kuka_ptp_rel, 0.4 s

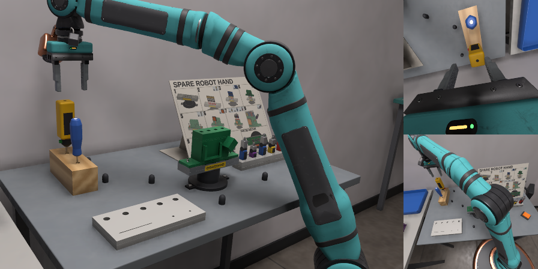R joints -45 21 61 0 98 41, 622 566 268, -1 -1 -100, -8 100 -1, 62. Camera -465 864 474, 79 -54 -29, -55 -83 7

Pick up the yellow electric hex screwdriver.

PTP_REL {A1 -0.20, A2 0.55, A3 0.32, A4 -0.13, A5 -0.67, A6 0.71}
